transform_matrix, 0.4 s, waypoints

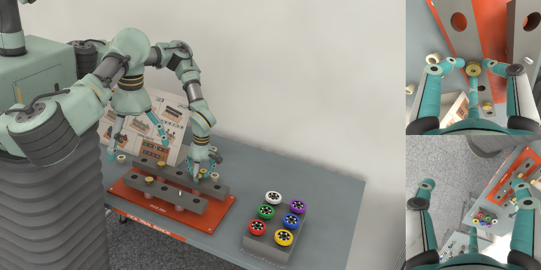R 383 14 445, 0 0 -100, 0 100 0, 142, tips 0 -82 147, 71 41 147, -71 41 147. L 396 394 95, 0 0 -100, 24 -97 0, 39, tips 0 28 147, 24 -14 146, -24 -14 147. Base. Camera 880 -659 971, -35 78 -52, 89 45 6
right matrix: -1.000 0.003 -0.004 0.383 0.003 1.000 -0.001 0.014 0.004 -0.001 -1.000 0.445; gripper: 0.142; thumb: 0.000 -0.082 0.147; index: 0.071 0.041 0.147; middle: -0.071 0.041 0.147
left matrix: 0.972 0.236 -0.004 0.396 0.236 -0.972 -0.004 0.394 -0.004 0.003 -1.000 0.095; gripper: 0.039; thumb: 0.000 0.028 0.147; index: 0.024 -0.014 0.146; middle: -0.024 -0.014 0.147
base: 0.000 0.000 0.000

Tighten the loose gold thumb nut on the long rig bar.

left matrix: 0.954 0.301 -0.004 0.395 0.301 -0.954 0.001 0.394 -0.003 -0.002 -1.000 0.095; gripper: 0.040; thumb: 0.000 0.027 0.147; index: 0.024 -0.013 0.146
